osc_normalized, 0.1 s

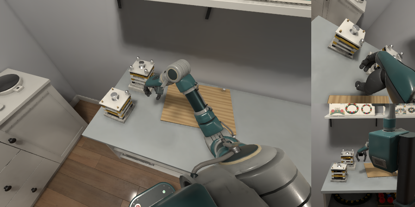R 504 -212 162, 0 0 -100, 85 52 0, 35, tips 15 22 125, 23 72 125, 6 72 125, -10 40 66, -21 39 60. Base. Head -26 54. Camera 119 -37 672, 53 -26 -81, -44 -90 0

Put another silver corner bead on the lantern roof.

[-0.099, -0.108, -0.034, 0.002, -0.006, -0.042, 0.27, 0.000, 0.000, 0.000, 0.000, 0.000, 0.000, 0.000, 0.000, 0.000, 0.000, 0.000, 0.000, 0.000, 0.000, 0.000, 0.000, 0.000, 0.000, 0.000, 0.000]
